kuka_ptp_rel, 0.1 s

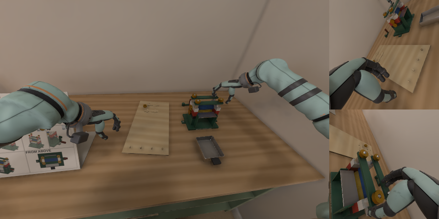R joints 49 85 -18 87 123 -80 6, 556 -420 182, 7 4 -100, 86 50 8, 58, tips 12 4 104, 20 75 106, 5 74 105. L joints 75 56 -40 124 102 -99 69, 460 85 162, 0 0 -100, -76 65 0, 30, tips 12 -18 105, 20 -61 105, 5 -61 105. Torso joints 203. Base. Camera 175 -24 475, 75 -22 -63, -24 -97 4

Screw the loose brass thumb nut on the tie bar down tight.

R: PTP_REL {A1 -1.50, A2 -0.14, A3 1.25, A4 0.53, A5 -0.73, A6 2.33, A7 -0.88}
R: GRIP(58.5)
L: GRIP(29.9)
